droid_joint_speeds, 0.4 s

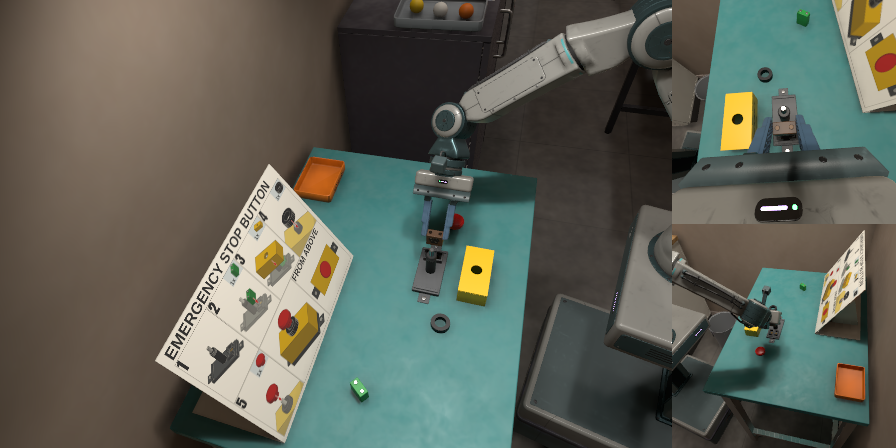R joints 5 31 18 100 38 56 67, 543 219 104, -11 63 -77, 98 19 1, 33. Torso joints 431. Base. Camera 349 817 893, 38 -52 -77, -87 -48 -11

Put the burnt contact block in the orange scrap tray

[0.00, -0.08, -0.01, -0.04, -0.02, 0.10, 0.08, 1.00, 0.000, 0.000, 0.000, 0.000]
